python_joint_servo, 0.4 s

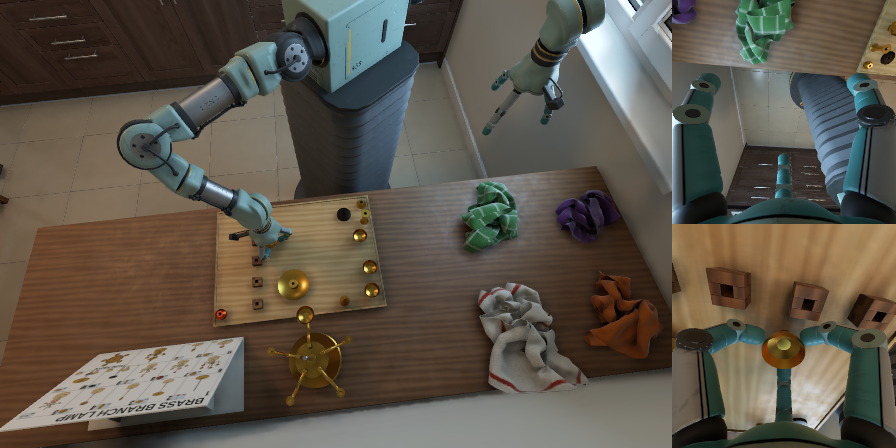R joints 29 95 -83 121 -134 51 82, 202 -488 25, 0 0 -100, -57 82 0, 42, tips 0 -31 132, 24 14 133, -24 14 133. L joints 110 29 -89 99 -113 121 -60, 471 113 397, 0 0 -100, 0 -100 0, 142, tips 0 82 147, 71 -41 147, -71 -41 147. Torso joints 466. Base. Camera 623 -553 1010, -31 25 -92, 66 75 -2
right.servo_j([0.511, 1.655, -1.442, 2.115, -2.340, 0.891, 1.427])
right.gripper.move(0.042)
right.move_thumb(0.000, -0.031, 0.132)
right.move_index(0.024, 0.014, 0.133)
right.move_middle(-0.024, 0.014, 0.133)
left.servo_j([1.919, 0.501, -1.546, 1.727, -1.964, 2.116, -1.043])
left.gripper.move(0.142)
left.move_thumb(0.000, 0.082, 0.147)
left.move_index(0.071, -0.041, 0.147)
left.move_middle(-0.071, -0.041, 0.147)
torso.move(0.466)
base.move(0.000, 0.000, 0.000)

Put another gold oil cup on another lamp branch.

right.gripper.move(0.022)
right.move_thumb(0.000, -0.028, 0.133)
right.move_index(0.021, 0.012, 0.132)
right.move_middle(-0.022, 0.013, 0.132)
